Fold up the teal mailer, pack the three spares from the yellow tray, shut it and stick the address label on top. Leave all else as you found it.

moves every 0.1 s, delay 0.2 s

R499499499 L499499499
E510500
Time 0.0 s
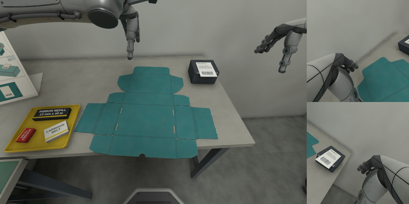C549 R601562353500600500500500600104t509490633i525612635m507613635r489613631e651532259 L484556363500600500499500400104t509510633i525388635m506387635r489387631e397523322 E500549

E536501
E569503
E597504
E608504
E600504
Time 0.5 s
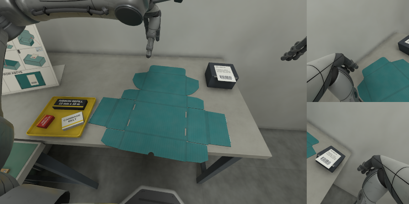C550 R621562333500600500518500598104t509490633i525612635m507613635r489613631e654532232 L508556364500600500482500402104t509510633i525388635m506387635r489387631e414523339 E510549

E573503
hold
hold
hold
hold
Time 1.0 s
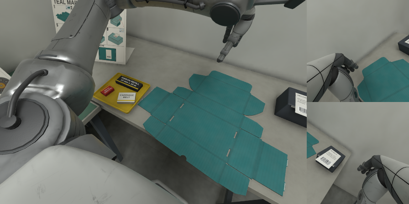C551 R652562274500600500557500582104t509490633i525612635m507613635r489613631e641531169 L562556349500600500443500418104t509510633i525388635m506387635r489387631e467522365 E535550

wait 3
R498498499 L498498500
R498494499e501498502 L498495500e501497500
R499490500e501493502 L499491499e501492500
R499485500e502488503 L499486499e501488500
R498482499e502486503 L498482500e501485501
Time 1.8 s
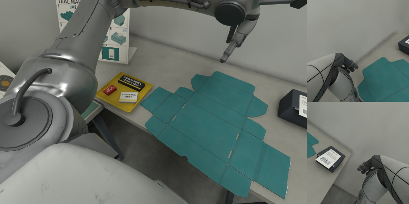C551 R652562272500600500558500581104t509490633i525612635m507613635r489613631e640531167 L563556349500600500442500419104t509510633i525388635m506387635r489387631e468522366 E535550

R498478499e502482502 L498478500e501481500
R499474500e502481503 L498475499e501478500
R499473500e502480504 L498474499e501478500
R498476499e501480503 L499475500e501478500
R498478499e501481502 L499478500e501480500
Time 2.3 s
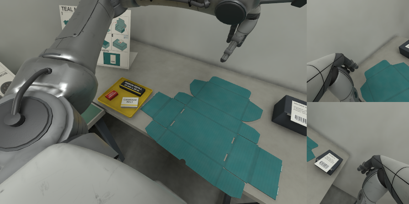C551 R653561272500600500558500581104t509490633i525612635m507613635r489613631e640531167 L563555348500600500442500419104t509510633i525388635m506387635r489387631e468522366 E535550

R499480500e501482502 L499480500e501482500
R499481500e502484503 L498481500e501483500
R498480500e502484503 L498480500e501482500
R498479499e502483502 L498480499e501482500
R498480499e501483502 L498481499e501482501
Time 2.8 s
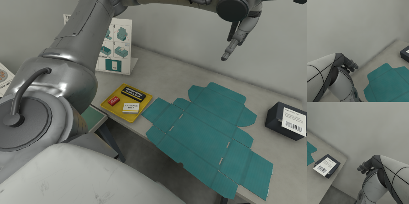C551 R653560272500600500558500581104t509490633i525612635m507613635r489613631e640531168 L563554348500600500442500419104t509510633i525388635m506387635r489387631e468521365 E535550

R498479500e502482502 L499479500e501481500
R499479500e502482503 L499479500e501481500
R499480499e501482502 L498480500e501482500
R498481499e501483502 L498481499e501483500
R498481500e502485503 L498481499e501484500
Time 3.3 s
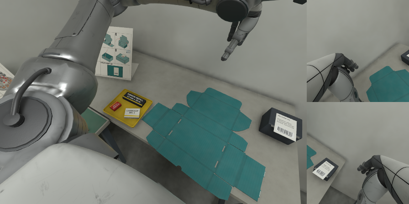C551 R653560272500600500558500581104t509490633i525612635m507613635r489613631e640531168 L563554348500600500442500419104t509510633i525388635m506387635r489387631e468521365 E535550

R498480500e502485503 L498481500e501484500
R499482499e502485502 L499483500e501484501
R499480499e502483502 L499481500e501482501
R498477500e502481503 L498477499e501480500
R498479500e502482503 L498479499e501481500
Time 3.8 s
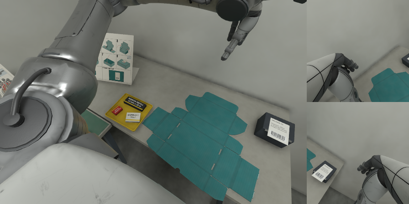C551 R653560272500600500558500581104t509490633i525612635m507613635r489613631e640531167 L563554348500600500442500419104t509510633i525388635m506387635r489387631e468521365 E535550

R498480499e502483502 L498481500e501482500
R498479499e502482503 L498479500e501481500
R498479500e502481503 L498478500e501481500
R498479500e502482503 L498479499e501481500
R498479499e502483502 L498481499e501482500
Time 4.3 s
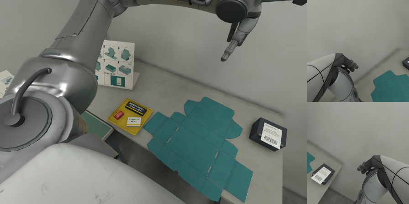C551 R653560272500600500558500581104t509490633i525612635m507613635r489613631e640531167 L563554348500600500442500419104t509510633i525388635m506387635r489387631e468521365 E535550

R499483499e501483502 L498484500e501484501
R499488499e501486501 L498488500e501488501
R498493500e502493502 L498493500e501493500
hold
hold
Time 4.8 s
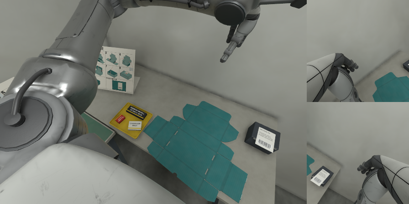C551 R653562272500600500558500581104t509490633i525612635m507613635r489613631e640531167 L563556348500600500442500419104t509510633i525388635m506387635r489387631e468522366 E535550

hold
hold
L498498499
R498498499 E486501
E458503
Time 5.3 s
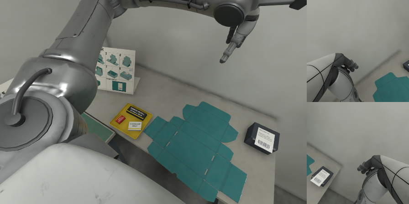C551 R652562272500600500558500581104t509490633i525612635m507613635r489613631e639531167 L563556348500600500442500419104t509510633i525388635m506387635r489387631e468522365 E535550

E425506
E402509
E398509
E415508
E447505
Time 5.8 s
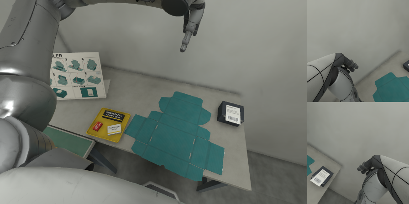C552 R632561318500600500530500595104t509490633i525612635m507613635r489613631e653531214 L524555362500600500470500405104t509510633i525388635m506387635r489387631e428522349 E517552

hold
hold
hold
hold
hold
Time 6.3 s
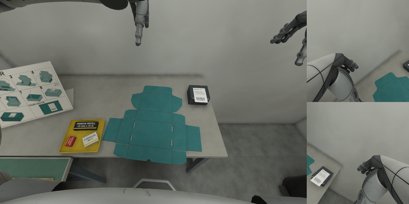C554 R608561347500600500506500600104t509490633i525612635m507613635r489613631e653530251 L492555364500600500494500400104t509510633i525388635m506387635r489387631e402521328 E503553

hold
B499499501
B491495505
B477487512
B465480519
B460476523
L502496493 B461477522
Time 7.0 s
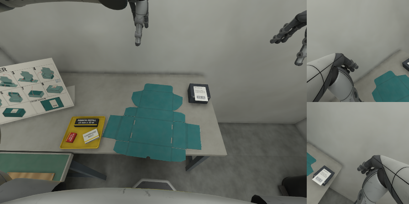C554 R608561346500600499506501600104t509490633i525612635m507613635r489613631e653530249 L492556363500600499494499400104t509510633i525388635m506387635r489387631e403521328 E503553

B469482517
B482490510
hold
hold
hold
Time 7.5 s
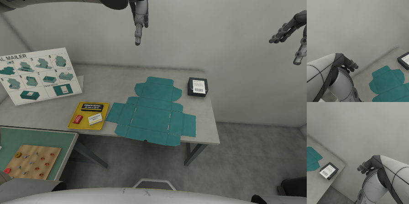C553 R607561349499600500506500600104t509490633i525612635m507613635r489613631e651531255 L491555366500600500494500400104t509510633i525388635m506387635r489387631e400522332 E503553

hold
hold
hold
hold
hold
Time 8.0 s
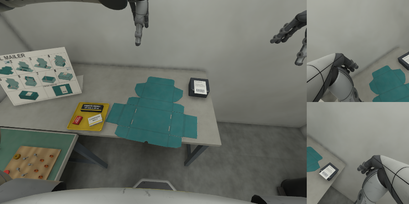C553 R608561347500600500506500600104t509490633i525612635m507613635r489613631e653530251 L492555364500600500494500400104t509510633i525388635m506387635r489387631e402521329 E503553

hold
hold
R498499497
R495500498501500502500
R487503502501500507500
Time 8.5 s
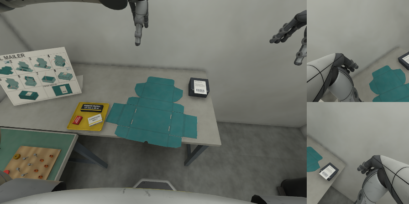C554 R607561347500600500506500600104t509490633i525612635m507613635r489613631e653530251 L492555364500600500494500400104t509510633i525388635m506387635r489387631e402521328 E503553

R478507507502500512500
R469510510503500516500
R461510510503500521500e501516509
R453509509503501527500e500520511
R448506508502503533500e500524511
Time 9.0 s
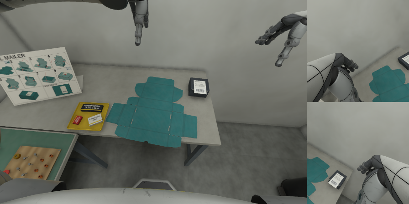C554 R596565351479598503506498600104t509490633i525612635m507613635r489613631e653535254 L492555365500600500494500400104t509510633i525388635m506387635r489387631e402521328 E503553

R446502508500505538500e499531513
R447497508498507543500e499535513
R450492509495508548500e498538510
R458486509492510552500e496542509
R470482510489513556500e495546505
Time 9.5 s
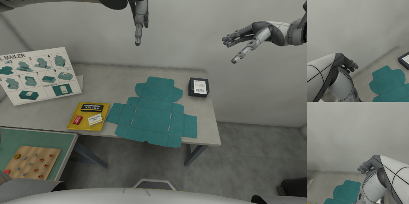C554 R566565357422562507514506599104t509490633i525612635m507613635r489613631e653548260 L492555364500600500494500400104t509510633i525388635m506387635r489387631e402521328 E503553

R485480513486516560500e493549502
R501481515482517564500e490551501
R516483517478517569500
R530487520472516577500
R539498521466513586500
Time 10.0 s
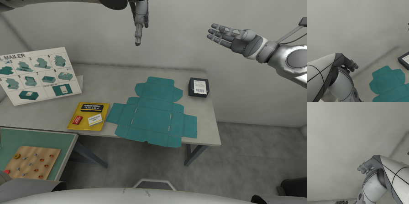C554 R557551366412464530510549587104t509490633i525612635m507613635r489613631e650571261 L492555364500600500494500400104t509510633i525388635m506387635r489387631e402521328 E503553

R541519521462511589500
R534545517460509587500e470553504
R520567510459509582500e468549503
R503581500458510576500e467544502
R484588488457510569500e467539501
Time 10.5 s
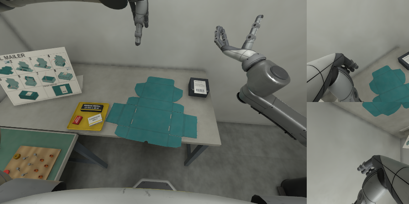C554 R581561379523448582428548551104t509490633i525612635m507613635r489613631e639598262 L492555364500600500494500400104t509510633i525388635m506387635r489387631e402521328 E503553

R468586476457510562500e467535500
R457577465457510554500e468531500
R451565458459508545500e470526500
R449552454462507537500e473522500
R452539452465506529500e475518500
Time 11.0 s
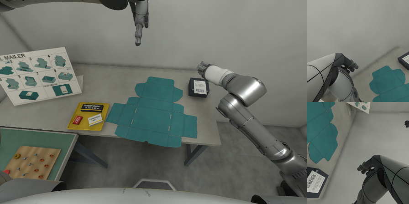C554 R568612367536562570417487554104t509490633i525612635m507613635r489613631e621620260 L492555364500600500494500400104t509510633i525388635m506387635r489387631e402521328 E503553

R457528454469504523500
R464519460474503518500
R472512467479502513500
R480507475484501509500
R488503484490500505500
